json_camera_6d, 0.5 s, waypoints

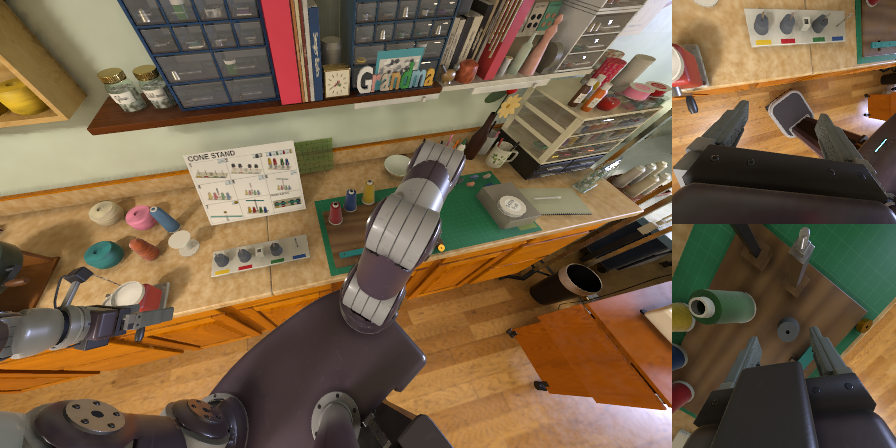R 303 -25 892, 15 32 94, 86 43 -28, 70. L -434 206 521, 25 21 95, 97 -2 -25, 94. Base. Head -38 56. Camera 826, 0 -56 -83
{"right": {"position": [0.303, -0.025, 0.892], "rotation": [0.491, -0.845, 0.211, 0.858, 0.429, -0.282], "gripper": 0.070}, "left": {"position": [-0.434, 0.206, 0.521], "rotation": [0.032, -0.978, 0.205, 0.968, -0.021, -0.249], "gripper": 0.094}, "base": [0.000, 0.000, 0.000], "head": [-0.667, 0.978]}

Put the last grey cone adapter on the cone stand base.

{"right": {"position": [0.314, -0.021, 0.901], "rotation": [0.508, -0.839, 0.197, 0.846, 0.443, -0.296], "gripper": 0.070}, "left": {"position": [-0.434, 0.206, 0.521], "rotation": [0.031, -0.978, 0.205, 0.968, -0.022, -0.250], "gripper": 0.094}, "base": [0.000, 0.000, 0.000], "head": [-0.667, 0.978]}
